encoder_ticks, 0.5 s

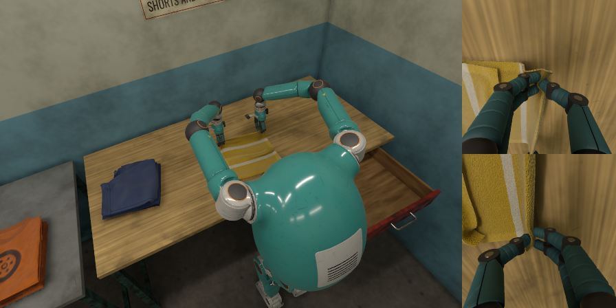R joints 108 48 -99 72 105 -70 50, 595 -171 858, 1 -1 -100, 99 -12 1, 0, tips 0 -20 143, 12 -2 144, -12 -3 145. L joints 116 29 -113 54 -58 67 34, 617 73 859, 0 0 -100, 99 -11 0, 0, tips 0 8 145, 12 -5 146, -12 -7 146. Torso joints 441. Base. Camera -370 388 1871, 63 -24 -73, -43 -90 -8
3281,2590,916,2863,3239,1247,2621,0,0,-20,143,12,-2,144,-12,-3,145,3366,2376,762,2659,1391,2815,2429,0,0,8,145,12,-5,146,-12,-7,146,441,0,0,2048

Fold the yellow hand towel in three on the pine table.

3334,2645,905,2984,3245,1240,2691,0,0,-2,136,12,-14,137,-12,-17,136,3424,2444,760,2794,1385,2807,2485,0,0,-14,132,12,13,138,-12,9,138,440,0,0,2048
